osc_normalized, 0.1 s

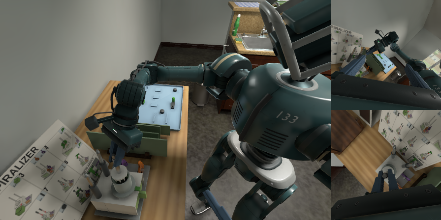R 539 -113 278, 40 16 -90, 37 -93 0, 13. L 483 134 423, -7 -99 -10, -91 2 42, 110. Base. Camera 537 190 715, -35 -66 -66, -89 46 1

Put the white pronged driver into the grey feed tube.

[-0.002, 0.005, -0.018, 0.008, 0.002, -0.005, 0.99, 0.000, 0.000, 0.000, 0.000, 0.000, 0.000, -1.00, 0.000, 0.000, 0.000]
